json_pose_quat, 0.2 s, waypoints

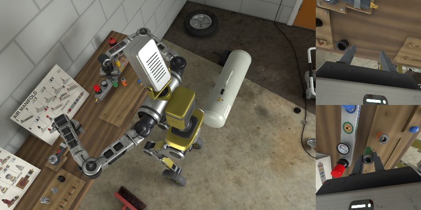R 446 -60 917, 0 1 -100, -87 -49 0, 27. L 399 375 958, 0 0 -100, 0 -100 0, 70. Base. Camera -395 591 2234, 32 -40 -86, -88 -46 -12
{"right": {"position": [0.446, -0.060, 0.917], "rotation": [0.003, -0.863, 0.506, 0.001], "gripper": 0.027}, "left": {"position": [0.399, 0.375, 0.958], "rotation": [0.000, -1.000, 0.000, -0.001], "gripper": 0.070}, "base": [0.000, 0.000, 0.000]}

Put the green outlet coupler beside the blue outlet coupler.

{"right": {"position": [0.475, -0.076, 0.926], "rotation": [0.002, -0.958, 0.287, -0.003], "gripper": 0.000}}
